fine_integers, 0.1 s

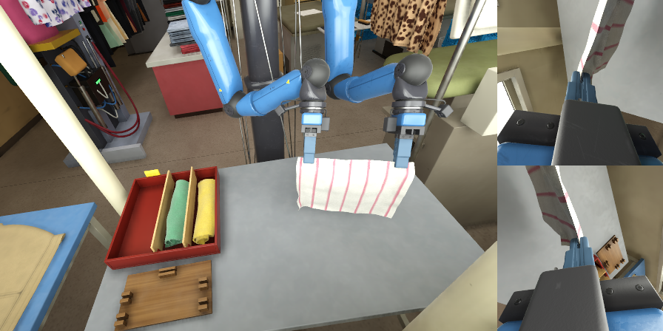R 450 -9 261, 48 -22 -85, 78 -33 53, 2. L 537 201 261, 49 -21 -84, -78 32 -54, 3. Base. Camera 931 -216 708, -75 6 -66, 18 98 -12
45028,-857,26097,22001,14583,4065,217,53716,20127,26077,-15287,22948,-6720,257,0,0,0

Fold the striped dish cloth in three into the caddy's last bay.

46204,2346,28488,21810,13214,4369,0,56519,22630,28510,-14113,23053,-7730,554,-7,0,-2
